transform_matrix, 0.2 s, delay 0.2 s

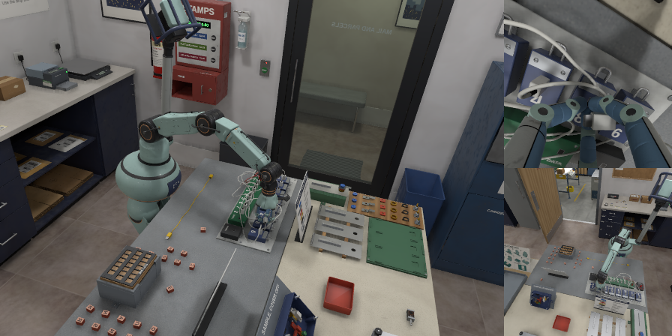R 634 -198 937, 0 0 -100, -4 -100 0, 3, tips 0 -10 147, 8 5 146, -8 5 146. Base. Camera 877 -1496 2023, -21 82 -53, 95 29 8
matrix: 0.999 -0.044 0.004 0.634 -0.044 -0.999 0.000 -0.198 0.004 0.000 -1.000 0.937; gripper: 0.003; thumb: 0.000 -0.010 0.147; index: 0.008 0.005 0.146; middle: -0.008 0.005 0.146
base: 0.000 0.000 0.000

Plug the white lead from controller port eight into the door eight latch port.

matrix: 0.999 -0.044 0.004 0.633 -0.044 -0.999 0.000 -0.198 0.004 0.000 -1.000 0.939; index: 0.008 0.005 0.147
